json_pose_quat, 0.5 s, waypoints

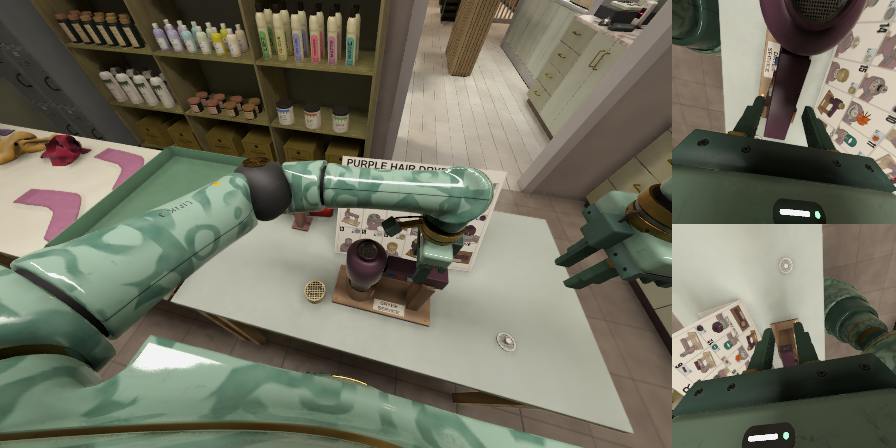R 355 -316 317, -1 1 -100, -100 2 1, 28. L 384 -112 206, 0 -1 -100, 100 -3 0, 53. Base. Head 12 52. Camera 121 15 642, 60 13 -79, 21 -98 0
{"right": {"position": [0.355, -0.316, 0.317], "rotation": [0.000, 0.701, -0.714, -0.009], "gripper": 0.028}, "left": {"position": [0.384, -0.112, 0.206], "rotation": [0.005, 0.719, 0.695, -0.003], "gripper": 0.053}, "base": [0.000, 0.000, 0.000], "head": [0.210, 0.908]}

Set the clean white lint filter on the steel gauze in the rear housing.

{"right": {"position": [0.342, -0.374, 0.181], "rotation": [-0.001, 0.700, -0.714, -0.005]}, "left": {"position": [0.378, -0.027, 0.254], "rotation": [0.000, 0.716, 0.698, -0.005]}, "head": [0.208, 0.907]}
